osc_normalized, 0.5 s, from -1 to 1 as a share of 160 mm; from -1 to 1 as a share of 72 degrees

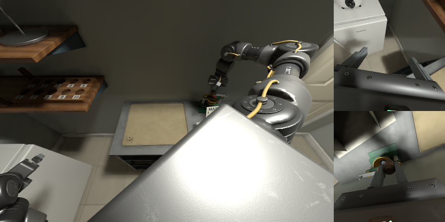R 335 -676 250, 0 0 -100, 76 65 1, 29. L 512 323 337, 69 21 -69, 29 -96 0, 110. Base. Head -41 54. Camera 106 -48 812, 45 -38 -81, -65 -76 0

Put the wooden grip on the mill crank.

[-0.240, -0.603, 0.072, 0.000, -0.001, 0.084, 0.68, 0.000, 0.000, 0.000, 0.000, 0.000, 0.000, -1.00, 0.000, 0.000, 0.000, 0.000, 0.000]
